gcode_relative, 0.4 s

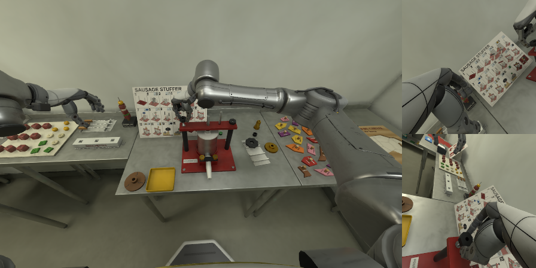R 615 52 245, 0 0 -100, 58 81 -1, 15, tips 15 29 134, 16 72 135, 7 48 67, -11 46 60. L 558 380 314, 17 -5 -98, -95 26 -17, 60, tips 12 -13 134, 25 -89 135, 7 -89 136, -11 -90 132. Base. Head -3 46. Camera 136 -2 637, 69 -4 -72, -5 -100 0

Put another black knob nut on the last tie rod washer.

T1 G91 G1 X-0.9 Y-0.1 Z-5.3 A0.0 B0.0 C0.0 S0.0
